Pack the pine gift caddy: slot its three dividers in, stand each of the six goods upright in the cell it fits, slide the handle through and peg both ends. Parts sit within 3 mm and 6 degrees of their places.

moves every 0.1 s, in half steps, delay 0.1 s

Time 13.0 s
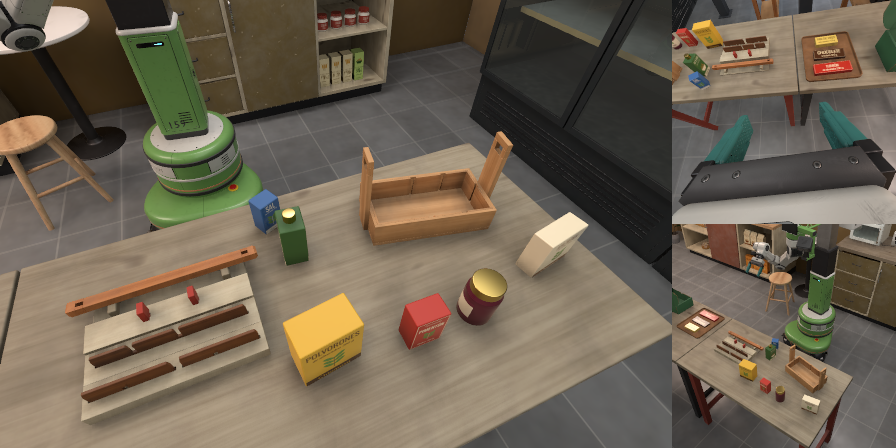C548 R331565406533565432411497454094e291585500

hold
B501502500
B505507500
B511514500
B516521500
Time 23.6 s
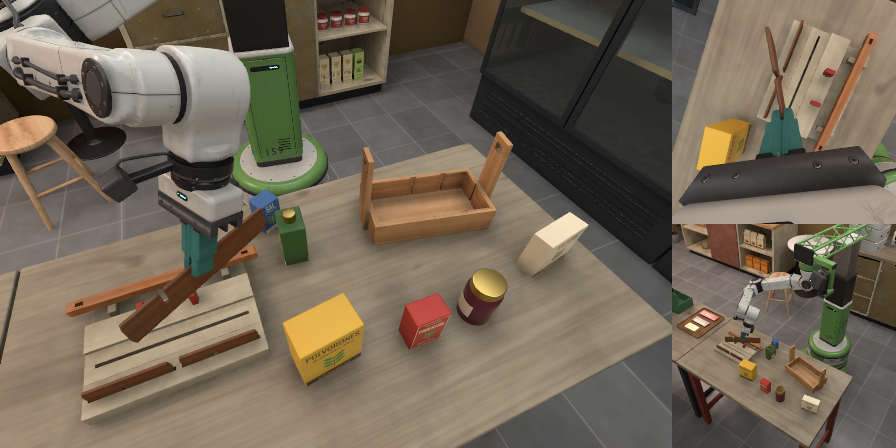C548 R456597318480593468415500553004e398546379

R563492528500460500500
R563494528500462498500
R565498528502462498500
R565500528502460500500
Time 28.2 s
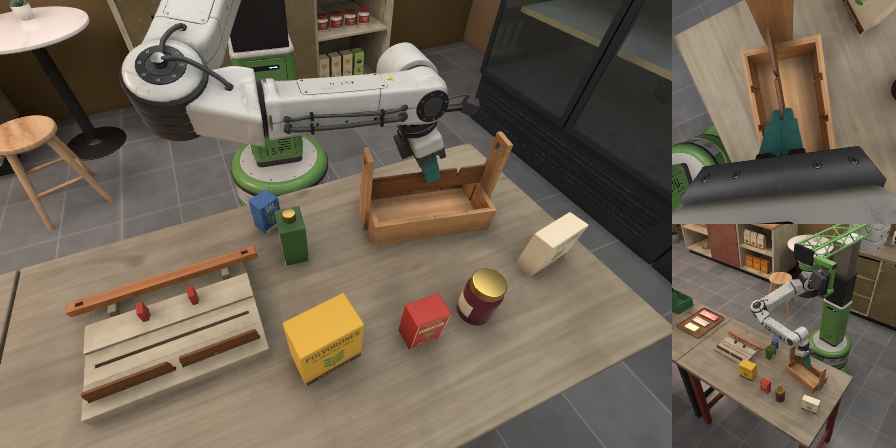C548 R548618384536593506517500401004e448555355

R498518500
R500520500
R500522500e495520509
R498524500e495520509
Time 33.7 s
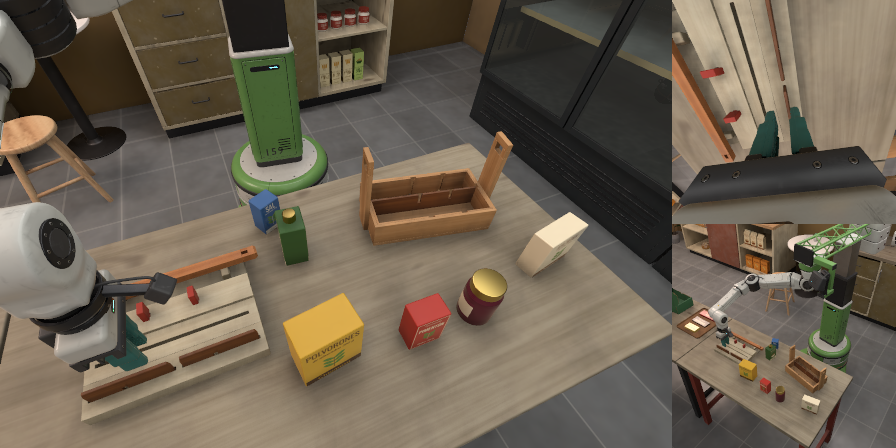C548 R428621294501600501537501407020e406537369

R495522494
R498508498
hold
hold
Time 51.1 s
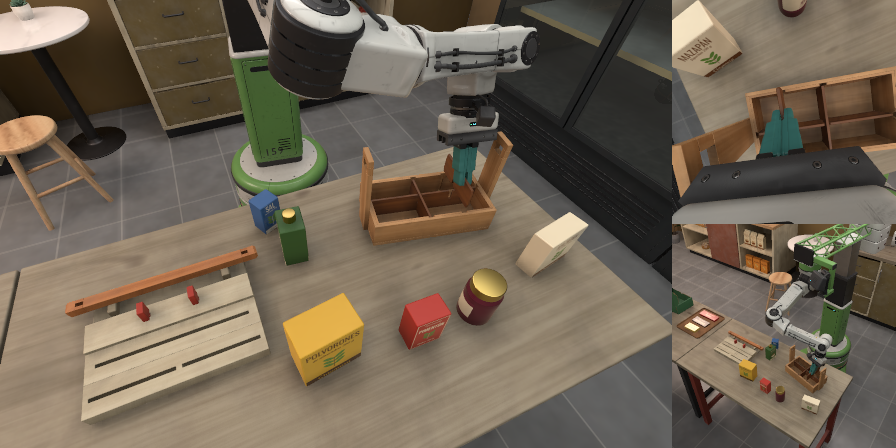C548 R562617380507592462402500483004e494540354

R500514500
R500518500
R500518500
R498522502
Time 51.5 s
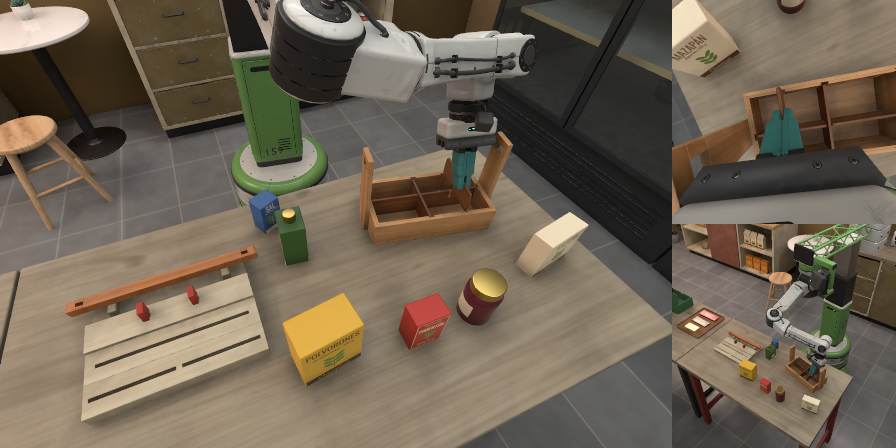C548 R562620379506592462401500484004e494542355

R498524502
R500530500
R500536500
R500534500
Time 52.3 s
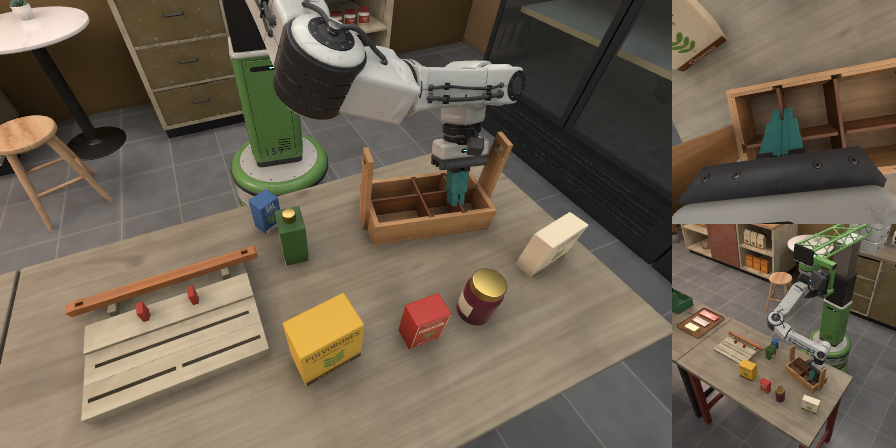C548 R562632380506592462401500484004e494549357

hold
hold
R500502500502500500513
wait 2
R500502500500500500500
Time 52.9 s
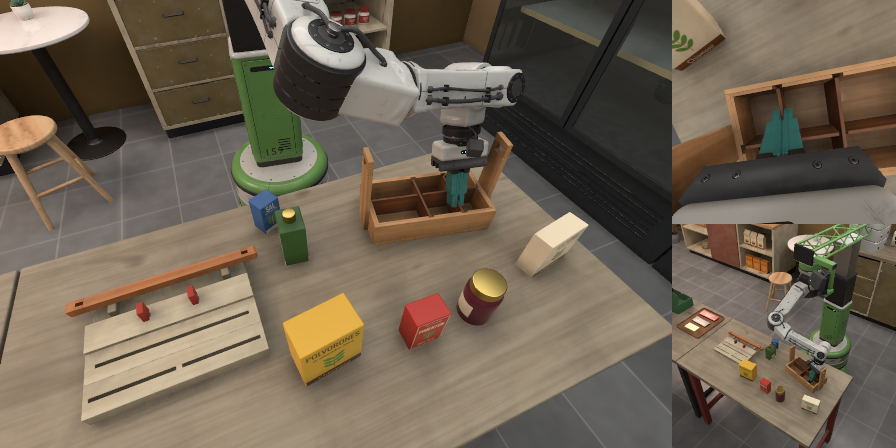C548 R562632380506593463401500484008e494549357

hold
hold
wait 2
R499484506
R497466510500500500540
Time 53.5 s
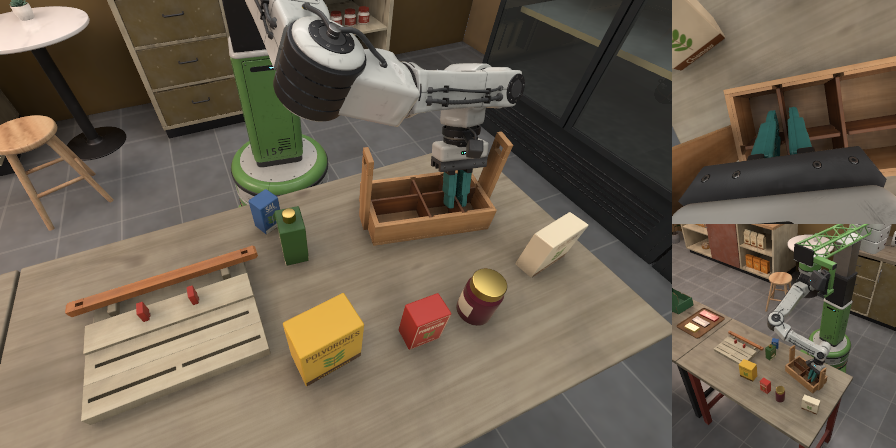C548 R562632380506593463401500484017e494549357

R495444509500498500540
R492430497500494500540
R491432465502482496540
R489446431503472492540
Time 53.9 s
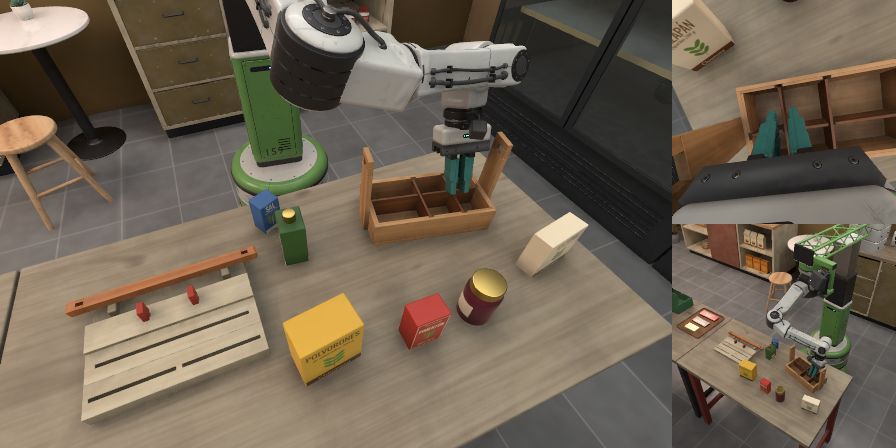C548 R560620380508592463402501480019e490541353

R487458409505466489540
R489466403503464490540e399454476
R490470398499464492536e412458484
R490474394495466494500e427462491
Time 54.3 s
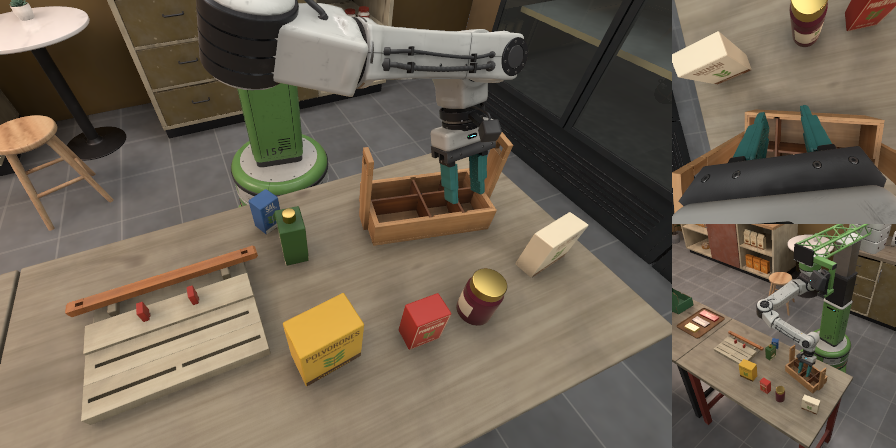C548 R558611361523592469410508457055e470531348

R487480391490470503500
R487486389489474509500
R494502396491476509500
R499518410494478505500
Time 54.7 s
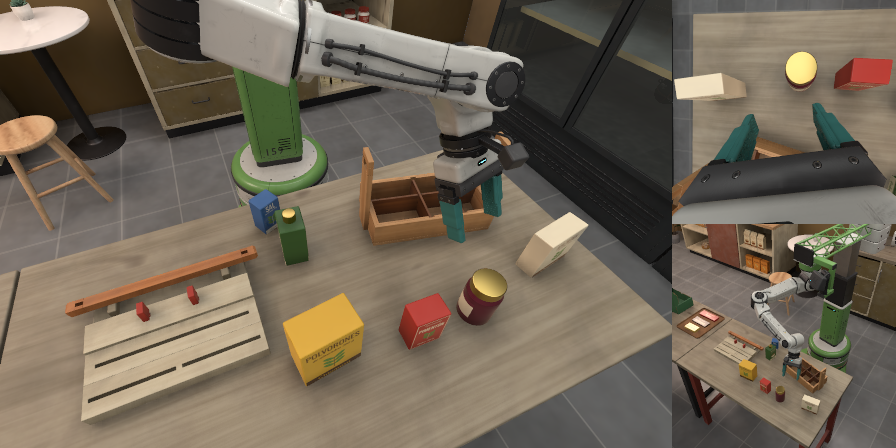C548 R556608338527591469421502438077e462526347

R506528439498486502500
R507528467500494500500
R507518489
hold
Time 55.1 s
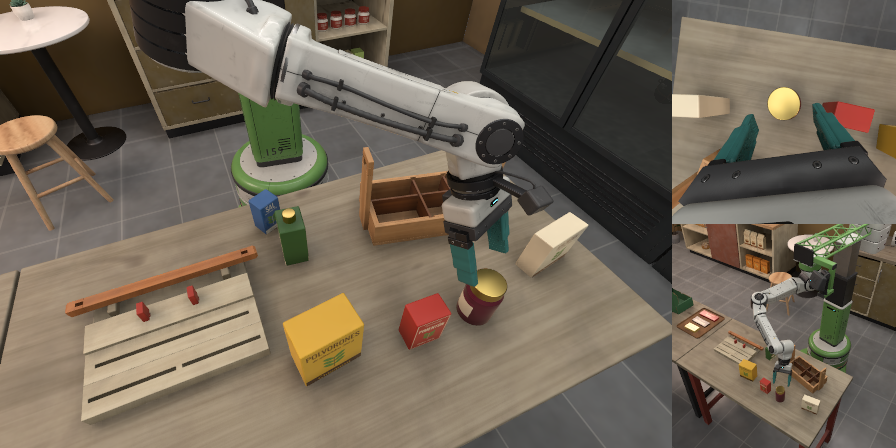C548 R556614326528591470427500432077e463530348

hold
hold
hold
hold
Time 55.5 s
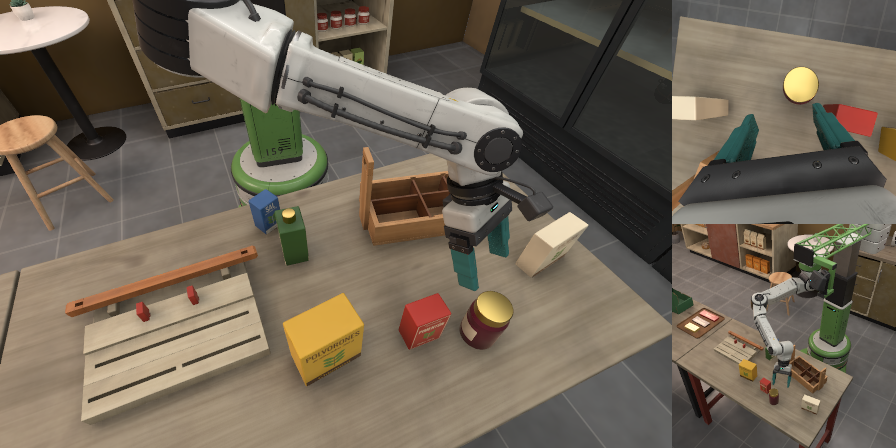C548 R557614326528591470427500432077e463530348

hold
R494486503
R488470501
R482456478
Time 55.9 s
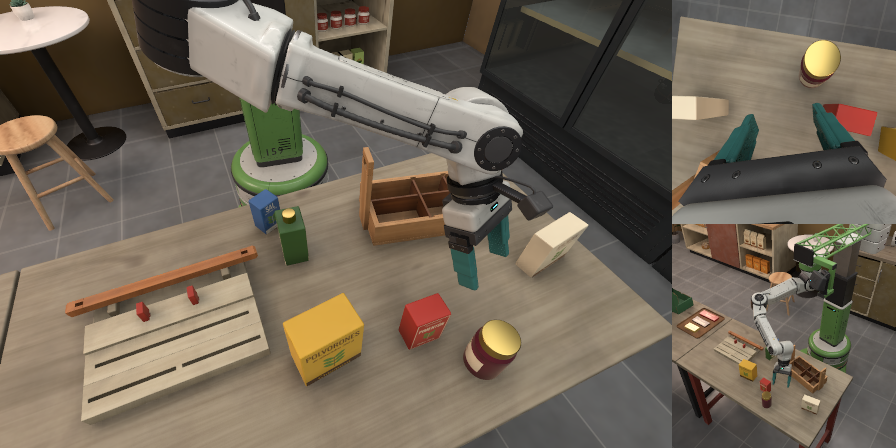C548 R556612327528591470427500432077e461528347

R479458452498498500500
R490492435
R504528433500500498500
R511544453
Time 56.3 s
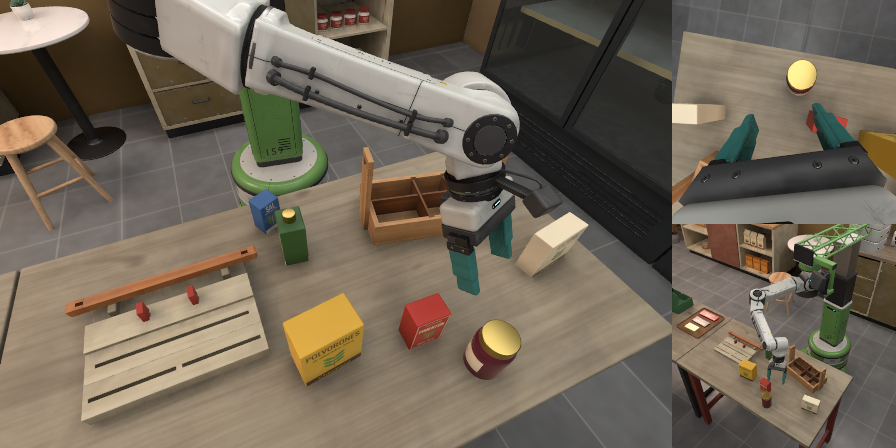C548 R553607316529591469427500431077e460529348

R510536475
R507520491
hold
hold
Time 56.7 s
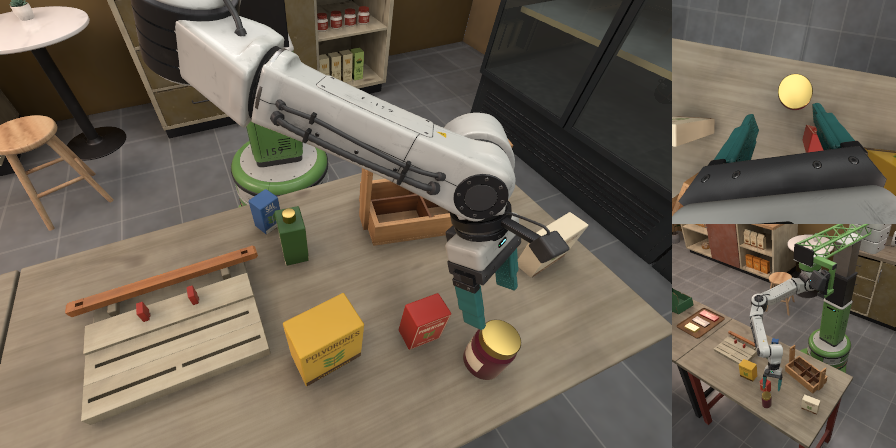C548 R555614311529591469427500431077e462533348

hold
R496486504
R490472505
R483458496
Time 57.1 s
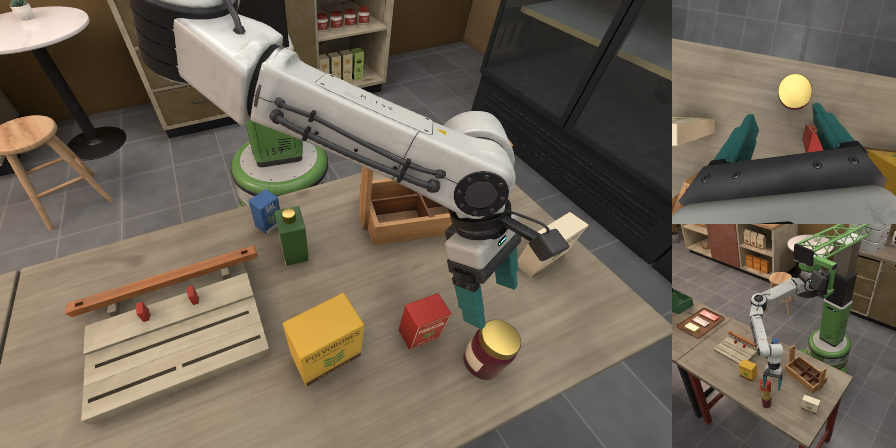C548 R554611312529591469427500431077e461531348

R482456484500498500500
R493490471
R507532465500498500500
R513546473
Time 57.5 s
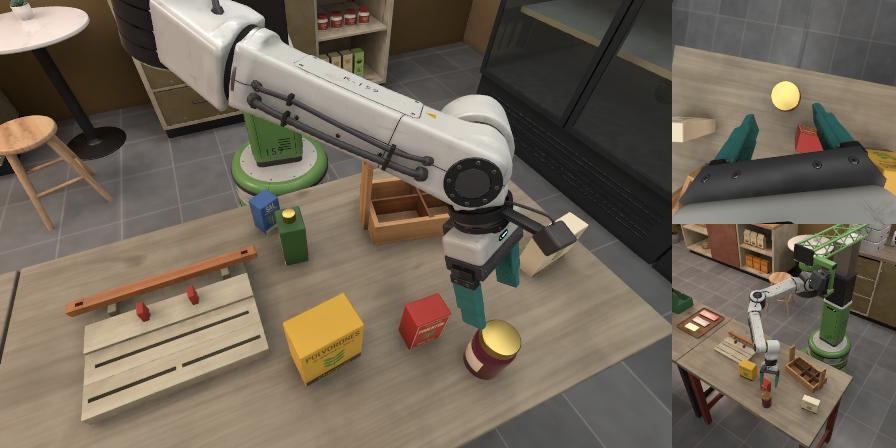C548 R553609306530591470428500430077e460531348

R510532483
R505516493
hold
hold
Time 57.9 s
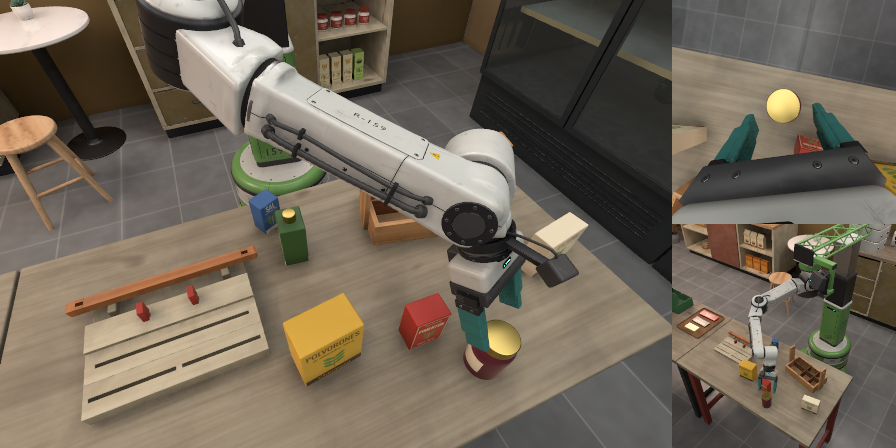C548 R554614304530591470428500430077e463535348

hold
R502506498
R506516495498502500500
R509528493
R511532491500502500460
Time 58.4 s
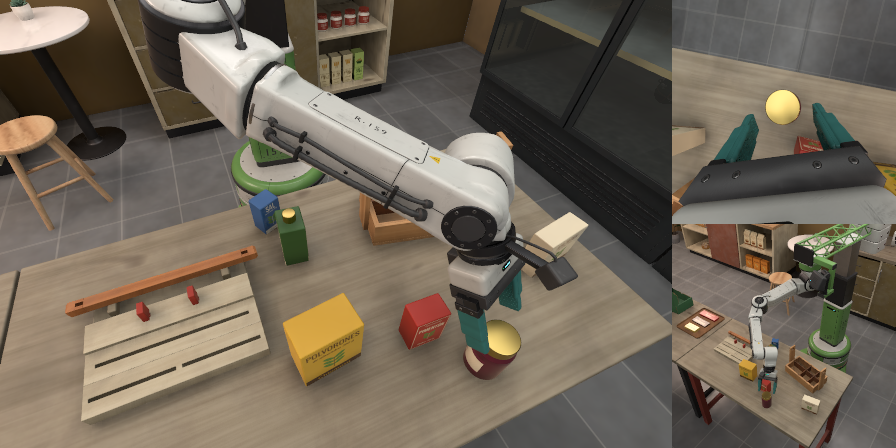C548 R555616303529590469428500431077e465536348

R509528491500500500460
R507520493500500500460
R504510498500500500460
R502504500500500500460
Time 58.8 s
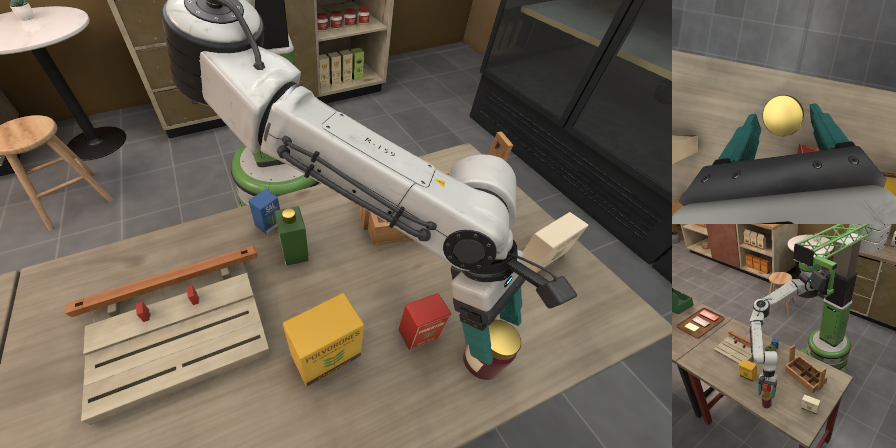C548 R556622302529591469427500431061e468540349

R500498498498500500460
R500500500498500500490
R500500500500500500490
R500500500500500500490
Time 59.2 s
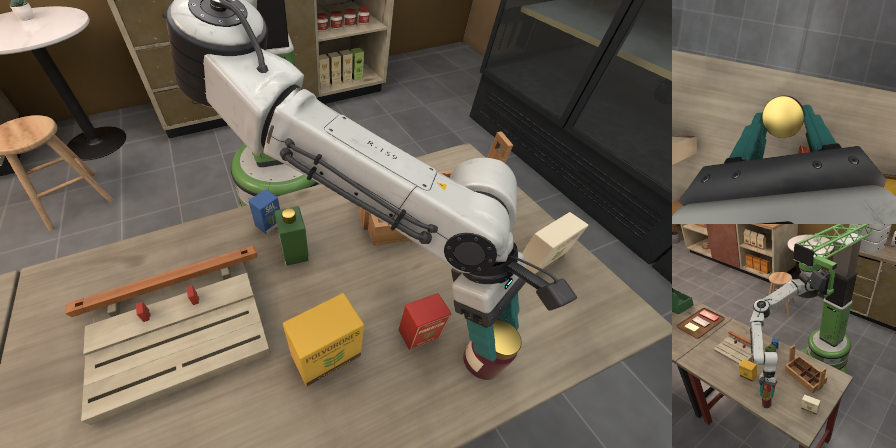C548 R557622302529590469427499431052e468540349

hold
hold
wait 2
R500484500
R501468506
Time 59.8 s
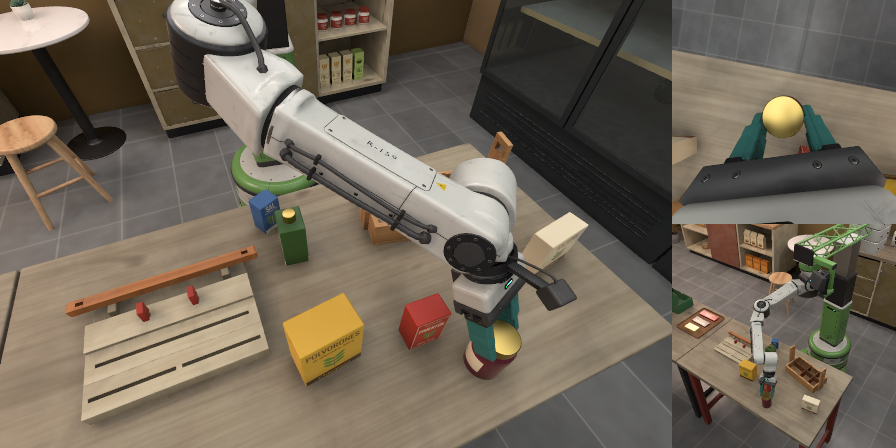C548 R557622302529590469427500431052e468539349

R499448528
R497440557500502498500
R496446581
R495458597500502500500
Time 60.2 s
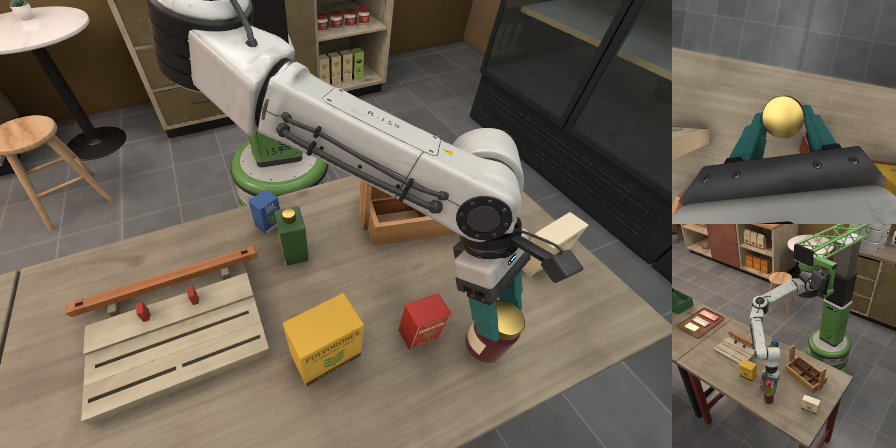C548 R556612309529590468427500432052e463531348

R494470605500504500500
R492474607
R494478609502502500500
R494480609502502500500
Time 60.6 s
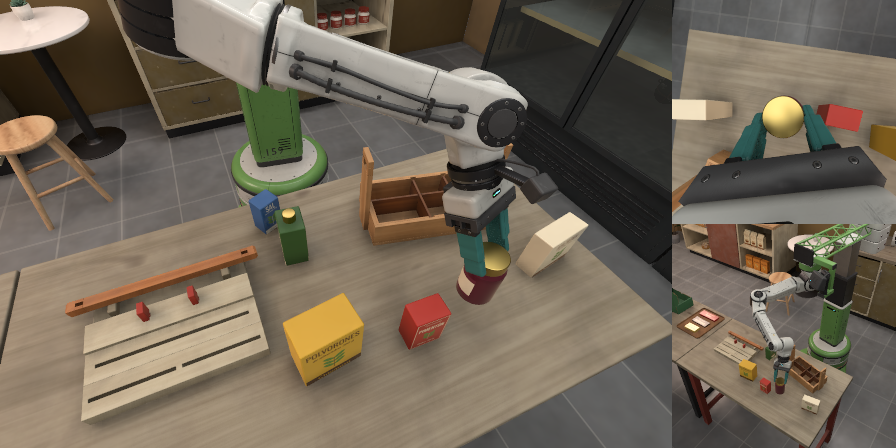C548 R555606331529590467426500433052e461524347

R495480611500504500500e520478498
R495480611e530480499
R496480609500502502500
R494484607502502500500
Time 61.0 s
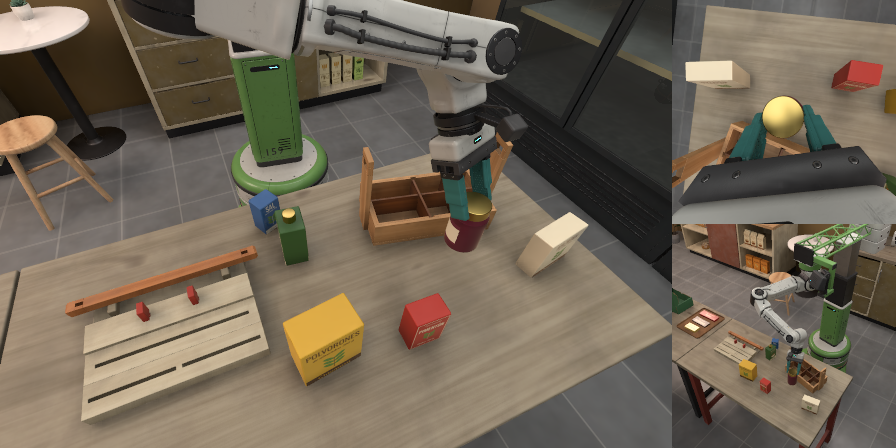C548 R554602354528590467424499435052e466520347

R496492601502502500500
R495504591500502500500
R496514565
R497520534
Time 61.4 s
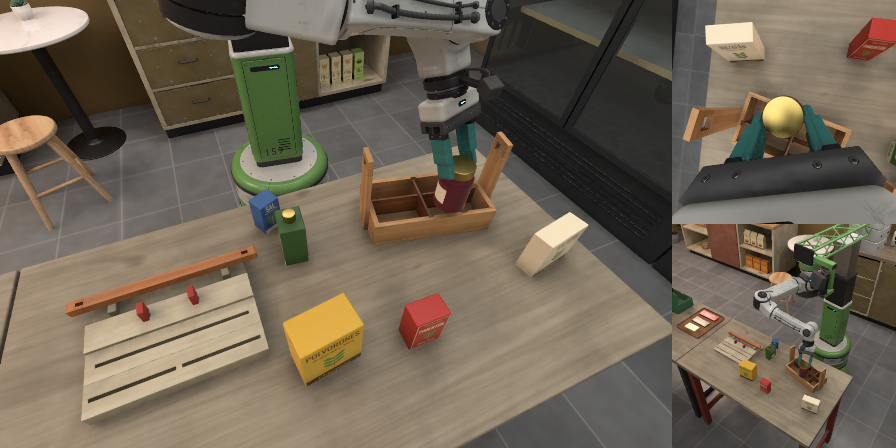C548 R553602374527590467423500436052e474523348

R499514512
hold
hold
hold
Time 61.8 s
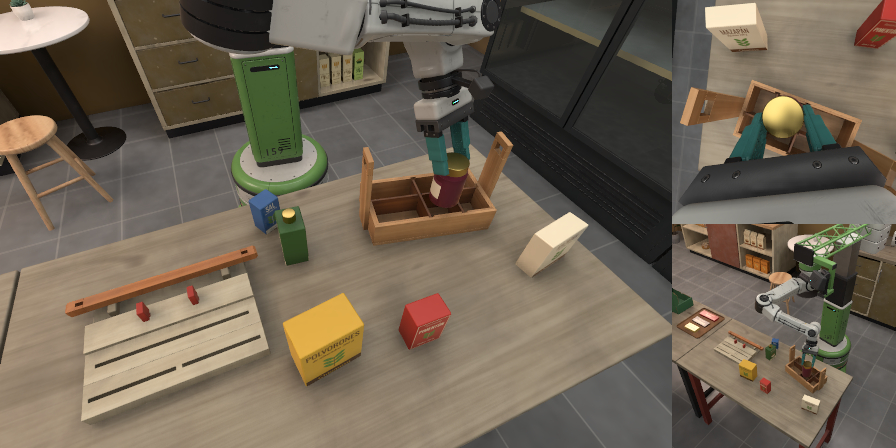C548 R553604377527590467423500436052e475525348

R500506500
R500514500
R500522502502500500500
R500528502e504514502
R498538500e506520503
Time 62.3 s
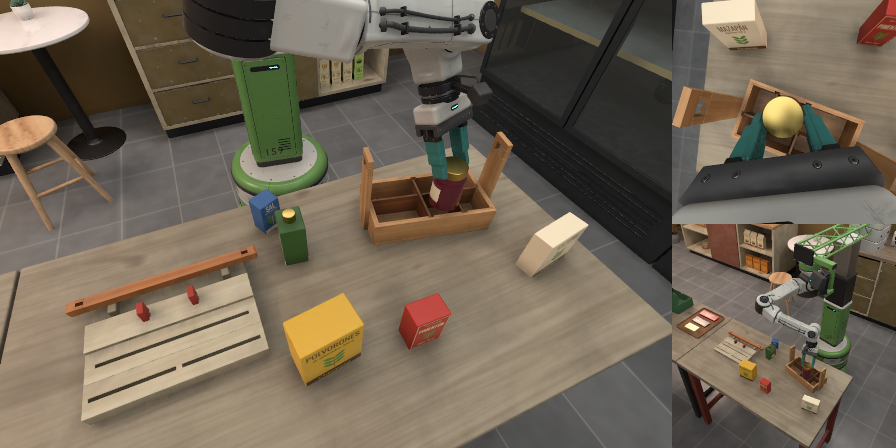C548 R553608377527591468423500436052e476528348

R498542500e507528505
R498536502e507526505
R500526502e502518502
R500518500e502512502
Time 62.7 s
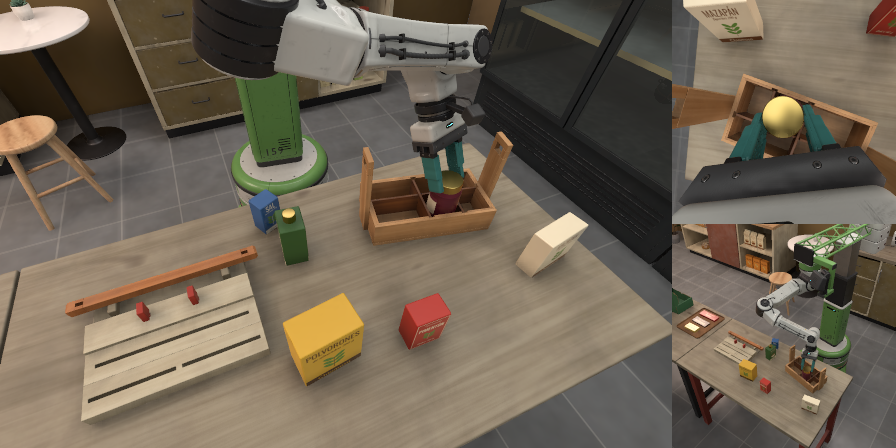C548 R553617377527591468423500436052e477533349

R500512498
R500506500
hold
hold
